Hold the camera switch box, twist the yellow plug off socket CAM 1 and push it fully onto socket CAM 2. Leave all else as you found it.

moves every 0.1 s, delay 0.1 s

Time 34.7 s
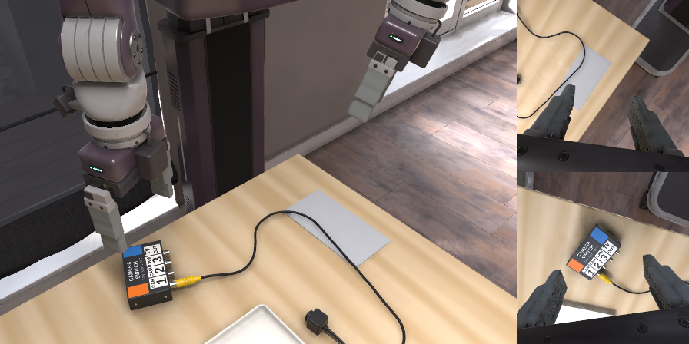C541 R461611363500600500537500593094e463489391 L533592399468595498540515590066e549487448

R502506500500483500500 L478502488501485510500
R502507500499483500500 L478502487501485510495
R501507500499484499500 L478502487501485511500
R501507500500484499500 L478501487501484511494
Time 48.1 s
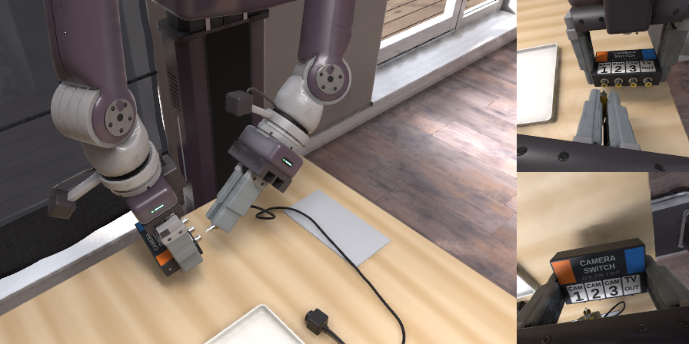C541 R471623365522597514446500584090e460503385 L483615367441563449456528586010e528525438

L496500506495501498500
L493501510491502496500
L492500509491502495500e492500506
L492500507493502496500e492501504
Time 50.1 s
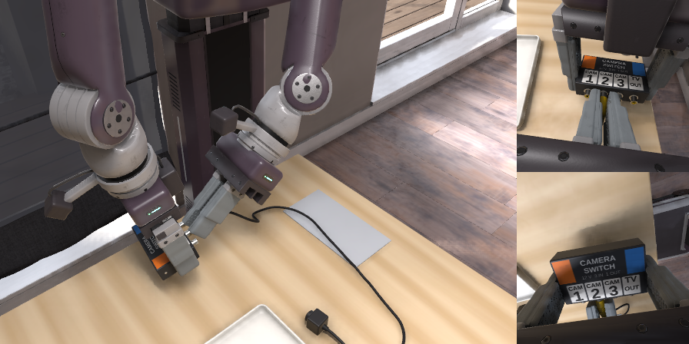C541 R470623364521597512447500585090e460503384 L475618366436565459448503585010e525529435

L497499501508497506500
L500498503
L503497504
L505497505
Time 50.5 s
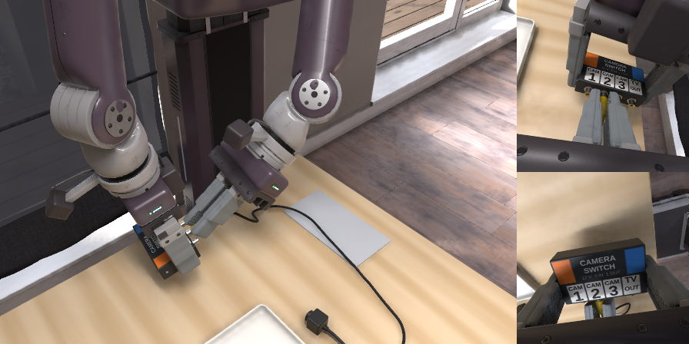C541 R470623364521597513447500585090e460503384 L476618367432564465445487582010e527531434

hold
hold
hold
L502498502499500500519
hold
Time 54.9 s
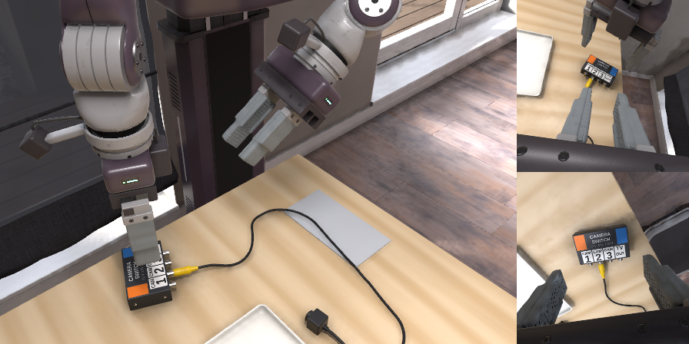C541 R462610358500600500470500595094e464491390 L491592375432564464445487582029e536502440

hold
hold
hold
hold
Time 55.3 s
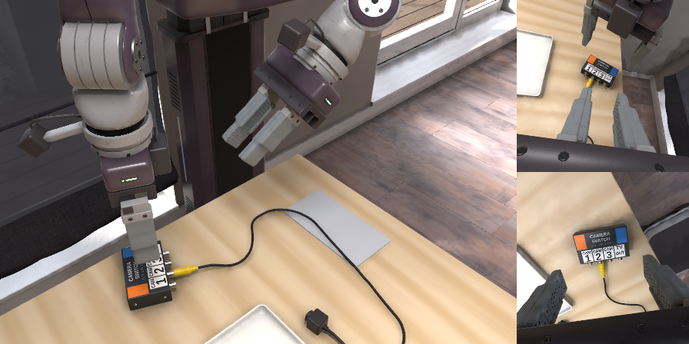C541 R462610358500600500470500595094e464490390 L491592375432564464445487582029e536502440

hold
hold
hold
hold
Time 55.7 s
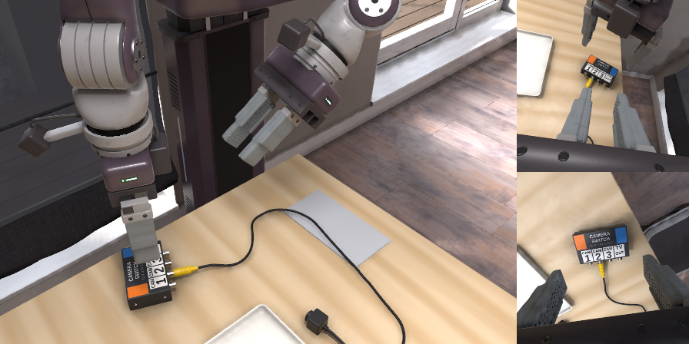C541 R462610358500600500470500595094e464490390 L491592375432564464445487582029e536502440

done
